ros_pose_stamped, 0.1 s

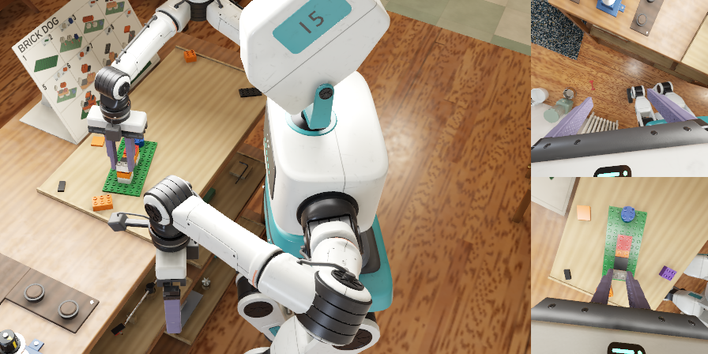R 472 -218 79, 0 0 -100, -98 21 0, 30. L 337 283 268, 0 0 -100, 0 -100 0, 128. Base. Camera 300 973 1338, -10 -67 -74, -99 8 7
right_pose: {position: {x: 0.4716, y: -0.2177, z: 0.0788}, orientation: {x: 0.629, y: -0.777, z: -0.002, w: 0.001}}
right_gripper: {position: 0.0303}
left_pose: {position: {x: 0.3370, y: 0.2832, z: 0.2685}, orientation: {x: 1.000, y: 0.000, z: 0.000, w: 0.000}}
left_gripper: {position: 0.1280}
base: {forward: 0.0000, left: 0.0000, turn_left: 0.000}

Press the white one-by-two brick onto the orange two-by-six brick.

right_pose: {position: {x: 0.4716, y: -0.2177, z: 0.0738}, orientation: {x: 0.629, y: -0.777, z: -0.002, w: 0.001}}
right_gripper: {position: 0.0004}
